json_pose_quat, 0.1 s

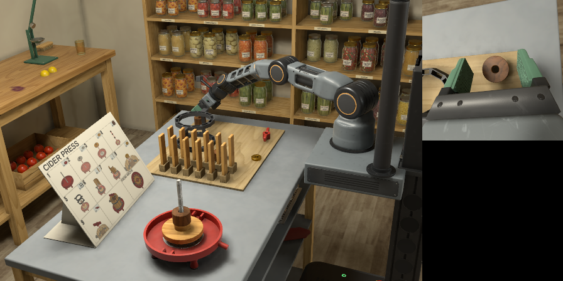R 774 -232 87, 73 6 -69, 7 -100 -1, 74. Base. Camera -196 1665 971, 39 -81 -44, -91 -41 -5
{"arm": {"position": [0.774, -0.232, 0.087], "rotation": [0.018, -0.918, -0.030, -0.396], "gripper": 0.074}, "base": [0.000, 0.000, 0.000]}

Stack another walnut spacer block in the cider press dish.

{"arm": {"position": [0.774, -0.231, 0.088], "rotation": [0.017, -0.918, -0.033, -0.395]}}
